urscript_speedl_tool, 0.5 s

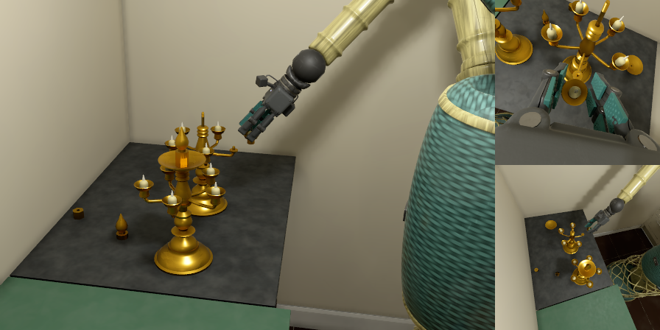R 24 520 1378, -64 77 2, 5 1 100, 43. Camera 772, 1 42 91, 100 -3 0

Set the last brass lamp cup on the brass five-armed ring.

speedl(in_tool([0.014, 0.001, 0.014, 0.00, 0.00, 0.00]), a=5)
rq_move(179)
